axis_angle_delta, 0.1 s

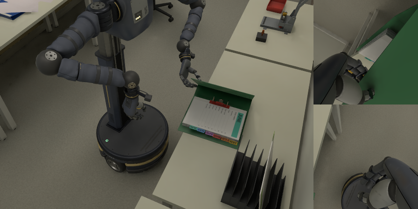R 353 -331 961, 13 60 -79, -17 -77 -62, 13, tips 15 33 124, 21 61 126, 4 61 126, -13 62 122, -27 63 109. L 441 45 902, 95 -32 -8, 27 63 72, 20, tips 15 -29 124, 21 -65 125, 4 -64 125, -13 -64 121, -27 -67 109. Base. Camera 908 -1050 1990, -38 57 -73, 84 55 0

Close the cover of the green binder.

right position: 0.0 0.0 0.0; gripper: 1.3; thumb: 0.0 0.0 0.0; index: 0.0 0.0 -0.1; middle: 0.0 0.0 0.0; ring: 0.0 0.0 0.0; little: 0.0 0.0 0.0
left position: 0.5 -3.0 -1.9; rotation: 0.98 -0.12 -0.19 13.4; gripper: 2.0; thumb: 0.0 0.0 0.0; index: 0.0 0.0 0.1; middle: 0.0 0.0 0.0; little: 0.0 0.0 0.0
base: 0.0 0.0 0.0
